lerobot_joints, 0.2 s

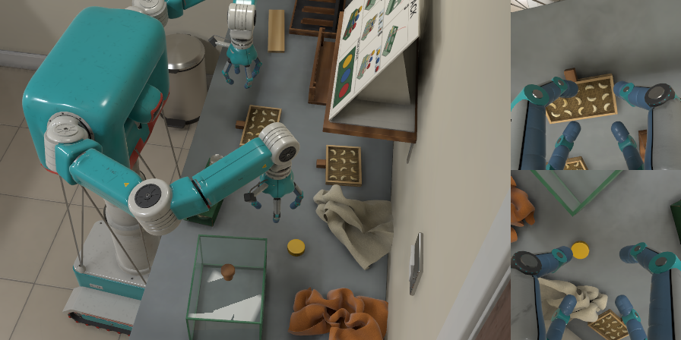R joints 90 50 -61 74 93 -105 -61, 547 -243 194, -1 0 -100, -26 97 0, 66, tips 0 -39 123, 40 0 123, 0 40 123, -40 0 123. L joints 84 68 -61 130 -75 94 -149, 338 215 150, -1 0 -100, -63 77 1, 52, tips 0 33 123, 33 0 123, 0 -33 123, -33 0 123. Torso joints 403. Base. Camera 731 -1151 1419, -16 62 -76, 97 25 0
{"right_j1.pos": 89.6, "right_j2.pos": 50.1, "right_j3.pos": -60.5, "right_j4.pos": 74.5, "right_j5.pos": 93.3, "right_j6.pos": -105.1, "right_j7.pos": -60.8, "right_grip.pos": 52, "right_thumb_x.pos": 0.0, "right_thumb_y.pos": -39.5, "right_thumb_z.pos": 123.3, "right_index_x.pos": 39.8, "right_index_y.pos": 0.0, "right_index_z.pos": 122.9, "right_middle_x.pos": 0.0, "right_middle_y.pos": 39.7, "right_middle_z.pos": 122.7, "right_ring_x.pos": -40.0, "right_ring_y.pos": 0.0, "right_ring_z.pos": 123.4, "left_j1.pos": 84.4, "left_j2.pos": 67.9, "left_j3.pos": -60.7, "left_j4.pos": 130.2, "left_j5.pos": -75.2, "left_j6.pos": 93.8, "left_j7.pos": -149.1, "left_grip.pos": 41, "left_thumb_x.pos": 0.0, "left_thumb_y.pos": 32.7, "left_thumb_z.pos": 123.2, "left_index_x.pos": 32.8, "left_index_y.pos": 0.0, "left_index_z.pos": 123.1, "left_middle_x.pos": 0.0, "left_middle_y.pos": -32.9, "left_middle_z.pos": 123.4, "left_ring_x.pos": -33.1, "left_ring_y.pos": 0.0, "left_ring_z.pos": 123.3, "t1.pos": 402.7, "forward.pos": 0.0, "left.pos": 0.0, "turn_left.pos": 0.0}

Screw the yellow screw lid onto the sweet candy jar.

{"right_j1.pos": 88.4, "right_j2.pos": 47.4, "right_j3.pos": -61.1, "right_j4.pos": 71.3, "right_j5.pos": 91.2, "right_j6.pos": -103.5, "right_j7.pos": -76.1, "right_grip.pos": 58, "right_thumb_x.pos": 0.0, "right_thumb_y.pos": -43.5, "right_thumb_z.pos": 123.3, "right_index_x.pos": 43.8, "right_index_y.pos": 0.0, "right_index_z.pos": 123.9, "right_middle_x.pos": 0.0, "right_middle_y.pos": 43.7, "right_middle_z.pos": 123.7, "right_ring_x.pos": -44.0, "right_ring_y.pos": 0.0, "right_ring_z.pos": 123.4, "left_j1.pos": 84.4, "left_j2.pos": 67.9, "left_j3.pos": -60.7, "left_j4.pos": 130.2, "left_j5.pos": -75.2, "left_j6.pos": 93.8, "left_j7.pos": -149.2, "left_grip.pos": 41, "left_thumb_x.pos": 0.0, "left_thumb_y.pos": 32.1, "left_thumb_z.pos": 122.8, "left_index_x.pos": 32.9, "left_index_y.pos": 0.0, "left_index_z.pos": 123.0, "left_middle_x.pos": 0.0, "left_middle_y.pos": -32.2, "left_middle_z.pos": 123.1, "left_ring_x.pos": -33.2, "left_ring_y.pos": 0.0, "left_ring_z.pos": 123.2, "t1.pos": 402.7, "forward.pos": 0.7, "left.pos": 0.0, "turn_left.pos": 0.0}
